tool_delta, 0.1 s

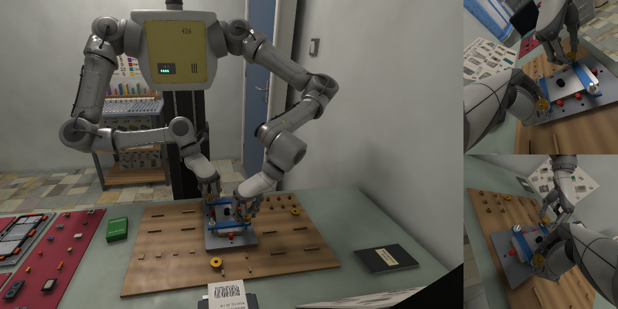R -72 462 618, 0 100 1, 67 1 -74, 21, tips 15 31 134, 26 68 135, 7 68 134, -11 44 66. L 49 464 526, 1 100 0, 94 -1 35, 21, tips 16 -32 134, 26 -69 135, 7 -70 135, -11 -44 67. Base. Camera 544, 0 45 89, 100 -1 0

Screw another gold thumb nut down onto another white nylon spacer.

R500500500499499538486t500502499i500499499m500499499r500500502 L499499498501501538486t500499500i499502499m500502499r500500500 B500500500
